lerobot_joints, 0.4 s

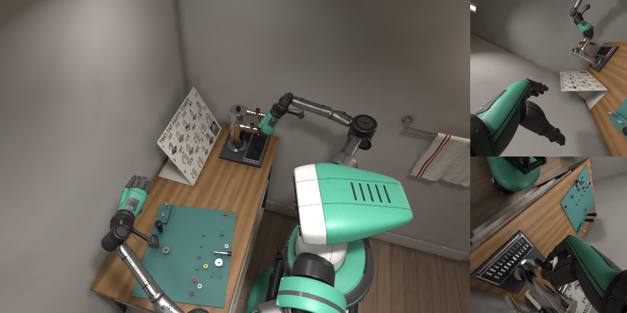R joints 82 115 -76 104 115 -67 -117, 354 -570 999, 48 -40 -78, 6 90 -42, 5, tips 15 32 124, 16 58 125, 7 45 62, -10 43 56, -22 42 51. L joints 88 30 -57 66 122 -60 -76, 642 30 1163, 42 -50 -76, 14 86 -49, 96, tips 15 12 123, 21 -106 124, 4 -106 125, -13 -107 122, -28 -104 102. Torso joints 252. Base. Camera 169 501 2084, 18 -62 -76, -95 -30 2
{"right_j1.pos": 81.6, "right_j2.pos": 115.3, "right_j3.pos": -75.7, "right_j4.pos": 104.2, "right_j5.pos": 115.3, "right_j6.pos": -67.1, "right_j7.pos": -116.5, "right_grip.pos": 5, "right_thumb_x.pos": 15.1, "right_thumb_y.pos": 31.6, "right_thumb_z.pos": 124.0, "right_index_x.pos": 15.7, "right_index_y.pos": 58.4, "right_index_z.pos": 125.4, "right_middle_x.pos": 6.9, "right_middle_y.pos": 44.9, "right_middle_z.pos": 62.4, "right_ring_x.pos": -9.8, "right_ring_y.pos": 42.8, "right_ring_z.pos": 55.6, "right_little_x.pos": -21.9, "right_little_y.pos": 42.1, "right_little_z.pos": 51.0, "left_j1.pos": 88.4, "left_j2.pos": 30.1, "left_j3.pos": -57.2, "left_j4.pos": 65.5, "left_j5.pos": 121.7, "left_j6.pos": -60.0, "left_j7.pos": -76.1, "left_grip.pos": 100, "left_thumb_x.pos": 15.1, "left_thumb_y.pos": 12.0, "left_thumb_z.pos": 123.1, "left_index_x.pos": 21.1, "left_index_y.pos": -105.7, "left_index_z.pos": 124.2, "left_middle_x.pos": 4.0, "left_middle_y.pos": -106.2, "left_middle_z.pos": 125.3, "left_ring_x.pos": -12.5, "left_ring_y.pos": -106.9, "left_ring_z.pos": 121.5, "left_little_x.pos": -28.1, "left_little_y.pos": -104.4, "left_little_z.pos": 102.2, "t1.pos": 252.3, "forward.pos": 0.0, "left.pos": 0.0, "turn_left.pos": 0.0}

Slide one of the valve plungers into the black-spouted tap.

{"right_j1.pos": 81.7, "right_j2.pos": 115.1, "right_j3.pos": -75.8, "right_j4.pos": 104.1, "right_j5.pos": 115.3, "right_j6.pos": -66.8, "right_j7.pos": -116.5, "right_grip.pos": 0, "right_thumb_x.pos": 17.6, "right_thumb_y.pos": 47.5, "right_thumb_z.pos": 118.9, "right_index_x.pos": 18.3, "right_index_y.pos": 43.4, "right_index_z.pos": 119.6, "right_middle_x.pos": 6.8, "right_middle_y.pos": 44.9, "right_middle_z.pos": 62.2, "right_ring_x.pos": -9.9, "right_ring_y.pos": 42.2, "right_ring_z.pos": 55.9, "right_little_x.pos": -21.5, "right_little_y.pos": 42.1, "right_little_z.pos": 51.2, "left_j1.pos": 88.4, "left_j2.pos": 29.9, "left_j3.pos": -57.2, "left_j4.pos": 65.3, "left_j5.pos": 121.7, "left_j6.pos": -60.1, "left_j7.pos": -76.2, "left_grip.pos": 100, "left_thumb_x.pos": 15.0, "left_thumb_y.pos": 12.0, "left_thumb_z.pos": 123.1, "left_index_x.pos": 21.1, "left_index_y.pos": -105.7, "left_index_z.pos": 124.2, "left_middle_x.pos": 4.0, "left_middle_y.pos": -106.2, "left_middle_z.pos": 125.3, "left_ring_x.pos": -12.5, "left_ring_y.pos": -106.9, "left_ring_z.pos": 121.5, "left_little_x.pos": -28.1, "left_little_y.pos": -104.4, "left_little_z.pos": 102.2, "t1.pos": 252.4, "forward.pos": 0.0, "left.pos": 0.0, "turn_left.pos": 0.0}
